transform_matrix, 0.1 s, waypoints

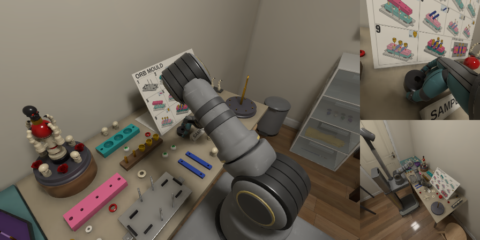R 465 -254 814, 31 31 -90, 71 -71 0, 34, tips 13 8 105, 13 72 106, 5 37 62. Base. Camera 70 235 1400, 50 -59 -64, -76 -65 0
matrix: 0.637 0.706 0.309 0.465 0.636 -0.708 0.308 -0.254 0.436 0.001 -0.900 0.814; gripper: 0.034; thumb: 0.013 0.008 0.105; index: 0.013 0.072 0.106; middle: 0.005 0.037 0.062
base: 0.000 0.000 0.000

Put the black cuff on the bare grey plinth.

matrix: 0.637 0.706 0.309 0.465 0.636 -0.708 0.308 -0.255 0.436 0.001 -0.900 0.821; gripper: 0.018; thumb: 0.014 0.028 0.102; index: 0.014 0.054 0.104; middle: 0.005 0.037 0.059
base: 0.001 0.000 0.002
